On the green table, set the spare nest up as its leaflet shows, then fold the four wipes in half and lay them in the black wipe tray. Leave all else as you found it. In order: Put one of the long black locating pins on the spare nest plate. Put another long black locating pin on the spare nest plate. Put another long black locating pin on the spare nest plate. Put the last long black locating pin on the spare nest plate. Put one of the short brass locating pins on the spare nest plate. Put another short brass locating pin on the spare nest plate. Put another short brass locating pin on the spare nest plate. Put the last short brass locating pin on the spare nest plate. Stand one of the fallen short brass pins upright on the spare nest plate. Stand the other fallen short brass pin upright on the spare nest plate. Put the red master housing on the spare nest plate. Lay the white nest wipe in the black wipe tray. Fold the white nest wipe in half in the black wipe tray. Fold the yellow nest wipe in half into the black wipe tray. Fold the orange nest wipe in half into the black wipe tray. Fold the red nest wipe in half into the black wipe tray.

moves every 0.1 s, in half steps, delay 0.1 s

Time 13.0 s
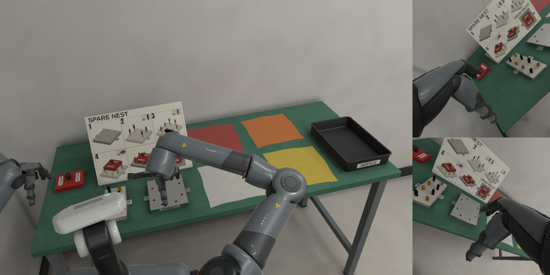C535 R454688446500600500497500600096t517487622i529606624m506607625r482607621e543654406 L350681445500600500502500400096t517513622i529394623m506393625r482393621e319691358

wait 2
Lr501511502
Lr504542495
Lr505563468
Lr504552450
Lr501525456
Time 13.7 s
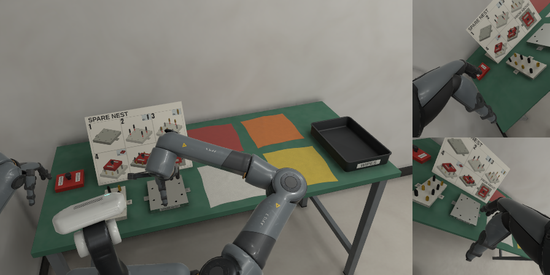C535 R454688446500600500496500600096t517487622i529606624m506607625r482607621e543654406 L350681445500600500502500400096t517513622i529394623m506393625r487449604e319691358

hold
Lr500501493
Lr500499495
R503500501 L502500499t500494502i499506501m500506500
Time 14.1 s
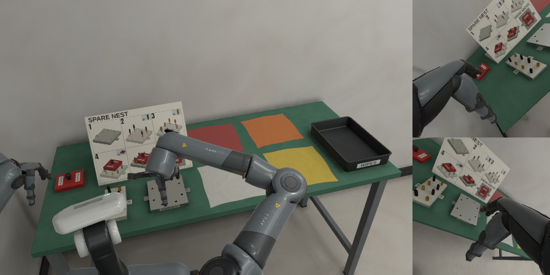C535 R454688446500600500496500600096t517487622i529606624m506607625r482607621e543654406 L350681445500600500502500400096t517513622i529394623m506393625r487461571e319691358

R505502502 L504502500500502500500t500489502i499511501m500512500
R510504504 L508504503500504500500t500488502i499511501m500512500
R516508506500498500500 L510508504500504500500t500488500i499512500m500512500
R522510510 L515510505500506500500t500490500i499512500m500512500
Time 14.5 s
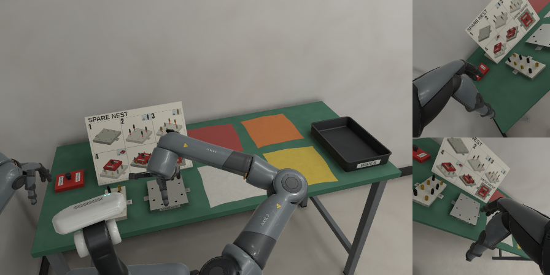C535 R455689446500600500496500600096t517487622i529606624m506607625r482607621e544654406 L351681445500600500501500400083t517503624i528405625m506403625r487460567e319691359

R525512513500498500500 L522512506500508500500t500491499i499511500m500512500
R533514516500498500500 L525516509500510500500t500489500i499511500m500512500
R538518519500496500500 L528520510500512500500t500489500i499512500m500512500
R543522521500496500500 L533520510500514500500t500489500i499512500m500512500
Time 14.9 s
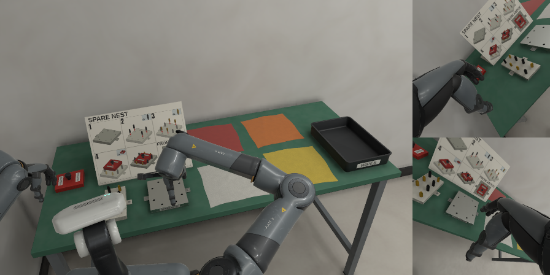C535 R461691449500600500495500600096t517487622i529606624m506607625r482607621e549656402 L355684447500600500495500400057t517491624i527418625m506418625r487460567e319692360

R546522522500496500500 L537522510500514500500t500491500i499505500m500505500
R547522524500496500500 L538522512500514500500t500492500i500504500m500505500
R548522525500496500500 L538524512500514500500t500492499i499507499m500506499r500500499
R550524525500496500500 L538524512502516499500t499500500i500502500m500502500
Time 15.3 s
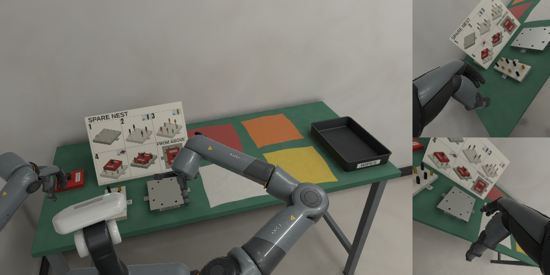C535 R472697454500600500491500600096t517487622i529606624m506607625r482607621e557659393 L364690449499600500483500401033t517478624i526429625m506429625r487460567e320693362

R549524523500496500500 L535524511502516499500t500495499i500503499m500503499
R549522523500496500500 L535524511499514498500t500501500i500498500m500498500
R550522525500496500500 L538522512499514498500i500498500m500499500r500500501
R550524525500496500500 L538524512500514500500
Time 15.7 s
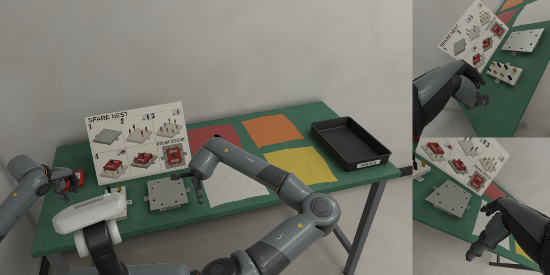C535 R482702460500600500488500599096t517487622i529606624m506607625r482607621e562661386 L372695452500600500472500404027t517475623i525432624m506431624r487460566e321694366

R547524524500496500500 L538524512500516500500
R547524524502496499500 L536524513500516500500
R549522523502496499500 L536524513500514500500
R547522524500496500500 L535522511502514499500
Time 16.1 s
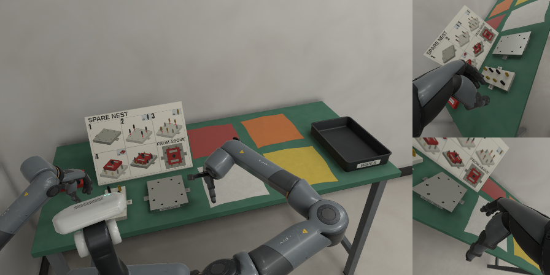C535 R492706464500600500485500599096t517487622i529606623m506607625r482607621e564662382 L379700454500600500462499408029t517476623i526430624m506431624r487460567e322695369

R544520523500496500500 L534520509502514499500
R538518519500496500500 L530518509500512500500
R533516516 L525516509500510500500
R527514512500498500500 L520514507500508500500
